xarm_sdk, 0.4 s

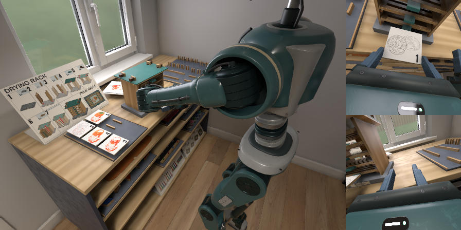R 541 -208 63, 100 4 0, 4 -100 -1, 46. L 483 -11 69, 79 3 -62, 3 -100 0, 99. Base. Camera -99 638 654, 52 -60 -60, -76 -64 -2
right.set_servo_cartesian([540.5, -208.2, 63.4, -106.8, -89.7, -71.0])
right.set_gripper_position(356)
left.set_servo_cartesian([483.5, -10.9, 69.2, -180.0, -52.0, 1.8])
left.set_gripper_position(763)
base.move(0.0, 0.0, 0.0)

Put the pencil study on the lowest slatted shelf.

right.set_servo_cartesian([540.4, -208.2, 63.2, -106.4, -89.7, -71.4])
left.set_servo_cartesian([517.8, -10.1, 70.0, -179.9, -52.1, 1.9])
left.set_gripper_position(682)
base.move(0.1, -0.1, 0.0)
